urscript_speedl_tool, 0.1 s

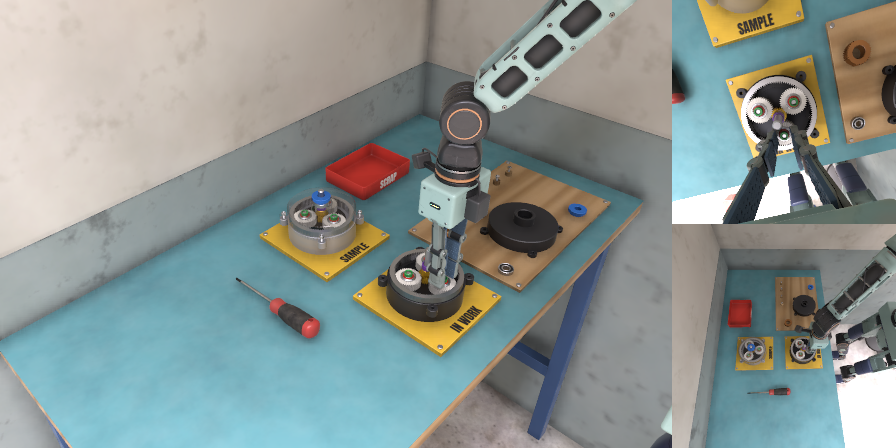R 169 638 719, 0 100 0, 70 0 72, 23. Base. Camera 1583, -1 60 80, 100 1 0

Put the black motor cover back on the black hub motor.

speedl(in_tool([0.004, -0.002, -0.050, 0.00, 0.00, 0.00]), a=5)
rq_move(213)
set_base([0.000, 0.000, 0.00])
